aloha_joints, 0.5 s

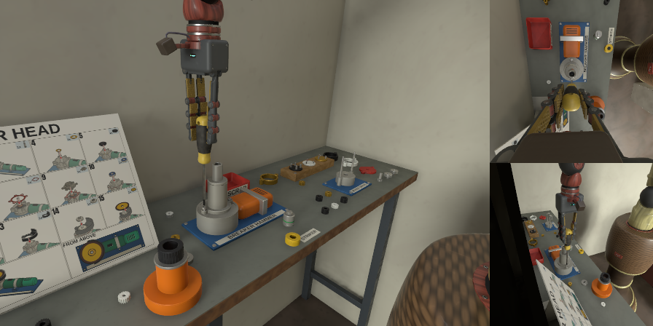R joints 8 10 27 86 0 56 94, 606 -79 241, 0 0 -100, -98 22 0, 31. Torso joints 264. Camera 212 401 411, 49 -80 -36, -85 -53 3
[0.141, 0.182, 0.471, 1.507, 0.006, 0.978, 1.644, 0.23, 0.264]

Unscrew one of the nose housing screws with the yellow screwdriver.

[0.140, 0.180, 0.483, 1.520, 0.005, 0.954, 2.219, 0.17, 0.264]
